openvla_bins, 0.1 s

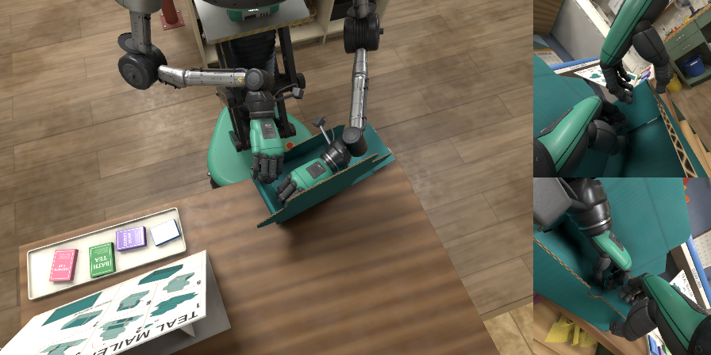R -1 -19 792, -19 69 70, 37 71 -60, 44, tips 15 17 125, 21 76 126, 4 75 125, -13 72 121, -28 72 109. L 48 47 808, -45 60 66, 68 -26 69, 11, tips 15 -34 124, 21 -59 125, 4 -61 125, -13 -61 121, -29 -63 109. Base. Camera 1598, 1 -37 -93

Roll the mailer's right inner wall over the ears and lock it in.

128 128 128 128 128 128 114 128 128 128 128 128 128 128 128 128 128 128 128 128 128 128 126 130 129 127 127 128 32 128 128 128 128 128 128 128 128 128 128 128 128 128 128 128 128 128 128
